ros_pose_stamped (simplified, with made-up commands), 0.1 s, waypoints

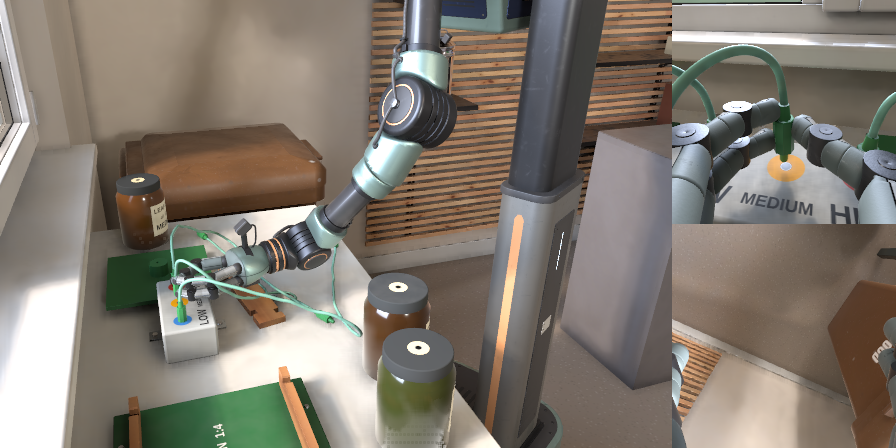R 428 -366 255, 0 0 -100, 0 100 0, 126, tips 0 -75 146, 12 74 147, -12 74 147. L 209 689 97, 34 94 -5, 94 -35 -5, 6, tips 0 13 144, 12 -10 146, -12 -12 146. Base. Camera -538 1177 604, 59 -69 -42, -76 -65 1
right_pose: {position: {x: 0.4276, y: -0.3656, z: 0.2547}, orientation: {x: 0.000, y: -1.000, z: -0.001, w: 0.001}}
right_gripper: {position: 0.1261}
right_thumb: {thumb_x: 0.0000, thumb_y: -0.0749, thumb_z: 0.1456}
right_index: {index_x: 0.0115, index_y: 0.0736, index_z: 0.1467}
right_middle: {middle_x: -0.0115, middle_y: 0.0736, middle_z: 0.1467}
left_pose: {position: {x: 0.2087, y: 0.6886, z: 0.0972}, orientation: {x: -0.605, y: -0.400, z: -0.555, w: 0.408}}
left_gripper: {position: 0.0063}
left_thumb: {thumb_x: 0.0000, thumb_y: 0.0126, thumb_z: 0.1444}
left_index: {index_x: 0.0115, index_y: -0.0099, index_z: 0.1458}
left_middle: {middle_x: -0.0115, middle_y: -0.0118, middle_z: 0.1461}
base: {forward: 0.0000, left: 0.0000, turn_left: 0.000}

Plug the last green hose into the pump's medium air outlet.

right_pose: {position: {x: 0.4288, y: -0.3657, z: 0.2542}, orientation: {x: 0.000, y: -1.000, z: -0.001, w: 0.001}}
left_pose: {position: {x: 0.2094, y: 0.6882, z: 0.0938}, orientation: {x: -0.608, y: -0.401, z: -0.551, w: 0.407}}
left_gripper: {position: 0.0000}
left_thumb: {thumb_x: 0.0000, thumb_y: -0.0202, thumb_z: 0.1233}
left_index: {index_x: 0.0115, index_y: 0.0150, index_z: 0.1320}
left_middle: {middle_x: -0.0115, middle_y: 0.0152, middle_z: 0.1322}
base: {forward: -0.0002, left: 0.0000, turn_left: 0.000}
